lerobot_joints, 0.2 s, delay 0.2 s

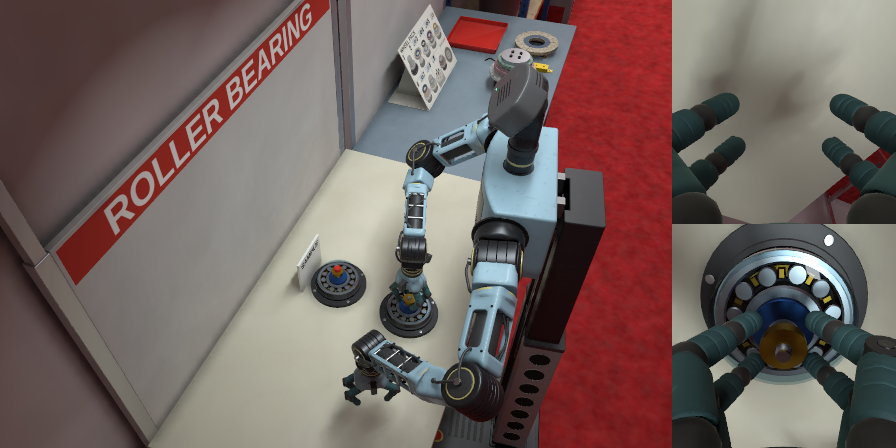R joints 53 11 -101 102 50 -82 -57, 275 39 73, 0 0 -100, -90 43 -1, 30, tips 19 -23 131, 19 23 131, -19 23 131, -19 -24 131. L joints -7 79 -30 117 60 -64 58, 318 367 83, 0 0 -100, -93 -37 0, 59, tips 19 38 120, 19 -38 120, -19 -38 120, -19 38 120. Torso joints 882. Base. Camera 146 1085 1499, 21 -66 -72, -97 -25 -5
{"right_j1.pos": 53.4, "right_j2.pos": 11.1, "right_j3.pos": -100.7, "right_j4.pos": 102.0, "right_j5.pos": 50.4, "right_j6.pos": -82.5, "right_j7.pos": -57.4, "right_grip.pos": 27, "right_thumb_x.pos": 18.6, "right_thumb_y.pos": -23.1, "right_thumb_z.pos": 131.0, "right_index_x.pos": 18.6, "right_index_y.pos": 23.3, "right_index_z.pos": 130.9, "right_middle_x.pos": -18.6, "right_middle_y.pos": 23.0, "right_middle_z.pos": 131.0, "right_ring_x.pos": -18.6, "right_ring_y.pos": -23.7, "right_ring_z.pos": 130.7, "left_j1.pos": -7.2, "left_j2.pos": 78.9, "left_j3.pos": -29.8, "left_j4.pos": 117.0, "left_j5.pos": 60.2, "left_j6.pos": -63.8, "left_j7.pos": 58.3, "left_grip.pos": 53, "left_thumb_x.pos": 18.6, "left_thumb_y.pos": 38.0, "left_thumb_z.pos": 119.7, "left_index_x.pos": 18.6, "left_index_y.pos": -37.6, "left_index_z.pos": 120.1, "left_middle_x.pos": -18.6, "left_middle_y.pos": -37.6, "left_middle_z.pos": 120.0, "left_ring_x.pos": -18.6, "left_ring_y.pos": 37.6, "left_ring_z.pos": 119.8, "t1.pos": 882.2, "forward.pos": 0.0, "left.pos": 0.0, "turn_left.pos": 0.0}

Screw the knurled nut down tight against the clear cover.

{"right_j1.pos": 63.1, "right_j2.pos": 8.3, "right_j3.pos": -109.2, "right_j4.pos": 101.7, "right_j5.pos": 58.2, "right_j6.pos": -75.5, "right_j7.pos": -110.7, "right_grip.pos": 27, "right_thumb_x.pos": 19.0, "right_thumb_y.pos": -23.0, "right_thumb_z.pos": 131.1, "right_index_x.pos": 18.6, "right_index_y.pos": 23.4, "right_index_z.pos": 131.0, "right_middle_x.pos": -18.6, "right_middle_y.pos": 23.7, "right_middle_z.pos": 130.9, "right_ring_x.pos": -18.6, "right_ring_y.pos": -24.0, "right_ring_z.pos": 130.9, "left_j1.pos": -7.2, "left_j2.pos": 78.9, "left_j3.pos": -29.8, "left_j4.pos": 117.0, "left_j5.pos": 60.2, "left_j6.pos": -63.8, "left_j7.pos": 58.3, "left_grip.pos": 54, "left_thumb_x.pos": 18.6, "left_thumb_y.pos": 38.2, "left_thumb_z.pos": 119.8, "left_index_x.pos": 18.6, "left_index_y.pos": -37.8, "left_index_z.pos": 119.7, "left_middle_x.pos": -18.6, "left_middle_y.pos": -37.9, "left_middle_z.pos": 120.0, "left_ring_x.pos": -18.6, "left_ring_y.pos": 37.9, "left_ring_z.pos": 119.8, "t1.pos": 882.2, "forward.pos": -0.1, "left.pos": 0.1, "turn_left.pos": 0.0}
